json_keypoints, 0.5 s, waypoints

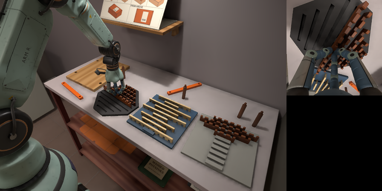R 461 86 905, 0 0 -100, 99 -11 0, 3, tips 0 -13 146, 5 4 146, -7 4 145. Camera -14 -469 1455, 61 48 -63, 60 -80 -3
{"arm": {"points": [460.6, 85.9, 1024.7, 449.9, 87.2, 904.7, 472.4, 84.8, 904.8], "thumb": [0.0, -13.3, 146.1], "index": [4.9, 4.4, 145.8], "middle": [-6.9, 4.4, 145.0]}}

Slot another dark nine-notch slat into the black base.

{"arm": {"points": [442.2, 86.5, 1017.6, 448.6, 88.4, 897.3, 468.3, 86.4, 900.0], "thumb": [0.0, -4.3, 141.8], "index": [-5.2, -2.0, 139.6], "middle": [2.6, -1.7, 139.0]}}
